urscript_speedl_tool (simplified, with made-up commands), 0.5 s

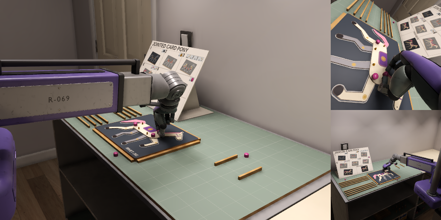R -20 428 979, 0 100 0, -19 0 98, 0, tips 18 33 104, 19 62 105, 7 32 70, -7 29 65, -16 31 56. Base. Camera 452, 0 33 94, 100 0 0

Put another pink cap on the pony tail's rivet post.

speedl(in_tool([0.000, -0.001, -0.003, 0.00, 0.00, 0.00]), a=5)
rq_move(239)
set_thumb([-0.002, -0.004, -0.001])
set_index([-0.001, 0.007, 0.002])
set_middle([0.000, 0.007, 0.030])
set_ring([0.000, 0.003, 0.016])
set_little([-0.004, 0.001, 0.023])
set_base([0.000, 0.000, 0.000])
